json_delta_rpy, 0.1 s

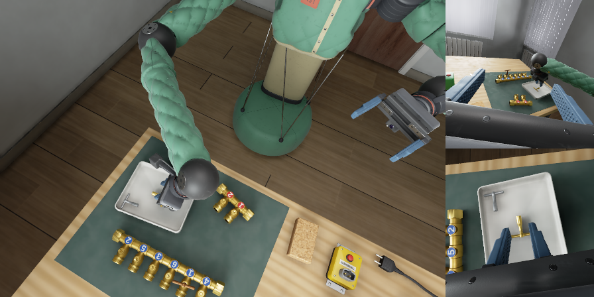R 969 -215 64, 5 -51 -86, -100 -9 0, 30. L 730 207 313, 81 -59 -7, -59 -81 3, 110. Camera 1142 -24 767, -46 -11 -88, -38 92 8

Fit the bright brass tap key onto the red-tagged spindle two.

{"right": {"position": {"x": 0.1, "y": 0.4, "z": 0.0}}, "left": {"position": {"x": -0.5, "y": 0.3, "z": 0.3}}}
